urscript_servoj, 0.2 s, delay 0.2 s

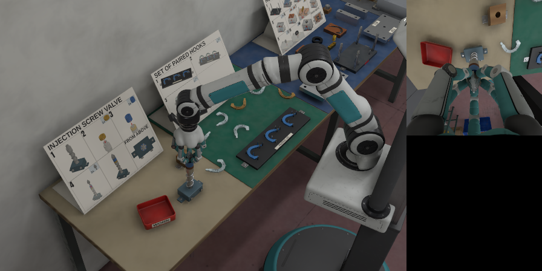R joints -28 30 89 0 61 -166, 576 276 207, 0 0 -100, -97 -25 0, 23, tips 0 -20 145, 19 -6 145, 11 16 145, -11 16 145, -19 -6 145. Torso joints 670. Base. Camera -34 1264 1512, 34 -61 -72, -87 -49 0
servoj([-0.4883, 0.5268, 1.5520, 0.0017, 1.0638, -2.9032])
rq_move(217)
set_thumb([0.000, -0.020, 0.145])
set_index([0.019, -0.006, 0.145])
set_middle([0.011, 0.016, 0.145])
set_ring([-0.011, 0.016, 0.145])
set_little([-0.019, -0.006, 0.145])
set_torso([0.670])
set_base([0.000, 0.000, 0.0000])

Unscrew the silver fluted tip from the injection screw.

servoj([-0.4870, 0.5260, 1.5501, 0.0021, 1.0685, -2.8247])
rq_move(215)
set_thumb([0.000, -0.021, 0.145])
set_index([0.020, -0.006, 0.146])
set_middle([0.012, 0.016, 0.145])
set_ring([-0.012, 0.016, 0.145])
set_little([-0.020, -0.006, 0.146])
set_base([0.000, 0.000, 0.0002])
